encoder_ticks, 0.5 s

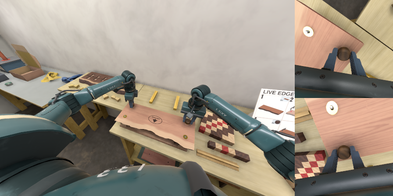R joints 64 15 -69 75 -118 96 -125, 514 -59 97, -1 -1 -100, 1 100 -1, 32. L joints 55 46 -56 84 -115 95 139, 513 311 99, 0 1 -100, 94 33 0, 32. Torso joints 481. Base. Camera 107 32 576, 70 28 -66, 38 -93 0
2772,2217,1259,2900,705,3137,624,32,2670,2569,1416,2998,737,3125,3628,32,481,0,0,2048

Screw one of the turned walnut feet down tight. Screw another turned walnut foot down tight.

2721,2196,1343,2907,628,3184,1273,27,2710,2589,1351,2996,779,3091,2979,26,480,0,0,2048
